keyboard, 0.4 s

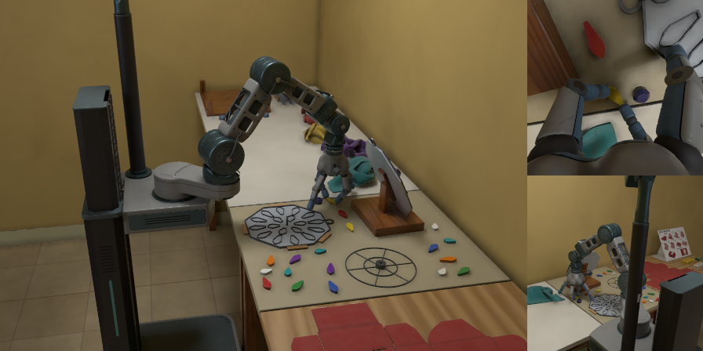R 228 862 1706, 0 100 0, -69 0 72, 30, tips 0 -24 156, 107 0 151, 0 24 156, -107 0 151. Base. Camera 884, 0 42 91, 100 0 0

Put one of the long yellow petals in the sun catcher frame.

> a3 r21 s6 x16 thumb 0 0 1 index -5 0 3 ring 5 0 3
